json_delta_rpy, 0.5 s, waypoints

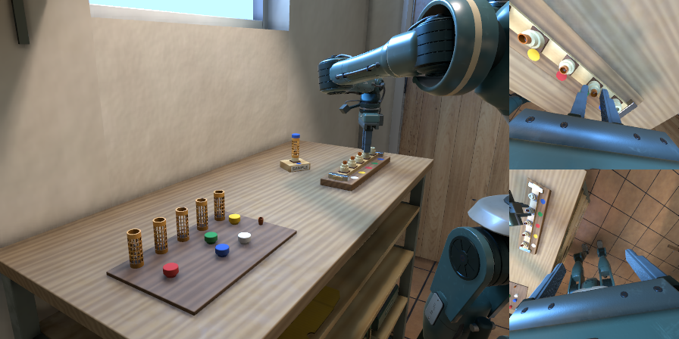R 399 -121 377, 0 0 -100, 0 -100 0, 110. L 562 152 73, 0 -1 -100, 98 -18 0, 23. Base. Camera -690 648 392, 95 -9 -29, -10 -100 0

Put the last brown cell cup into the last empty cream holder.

{"right": {"position": {"x": -0.1, "y": 0.0, "z": 0.0}}, "left": {"position": {"x": -10.0, "y": 17.3, "z": 19.0}}, "base": {"forward": -0.2, "left": 0.0, "turn_left": 0.0}}
